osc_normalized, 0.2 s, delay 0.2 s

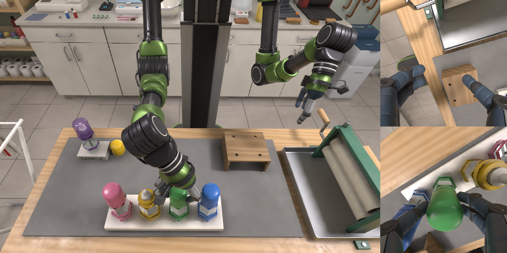R 739 -106 164, 1 0 -100, -42 -91 0, 42, tips 0 -30 145, 12 29 146, -12 30 146. L 474 301 232, 0 -1 -100, 93 -37 1, 60, tips 0 40 146, 12 -38 146, -12 -38 147. Base. Camera 988 -83 734, -66 1 -75, 0 100 2

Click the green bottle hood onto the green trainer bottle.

[-0.005, -0.005, -0.010, 0.000, 0.000, 0.000, 0.28, 0.000, -0.101, 0.021, 0.000, 0.086, 0.018, 0.000, 0.093, 0.014, 0.000, 0.000, 0.000, 0.000, 0.000, 0.000, 0.05, 0.000, 0.000, 0.000, 0.000, 0.000, 0.000, 0.000, 0.000, 0.000, 0.000, 0.000, 0.000]
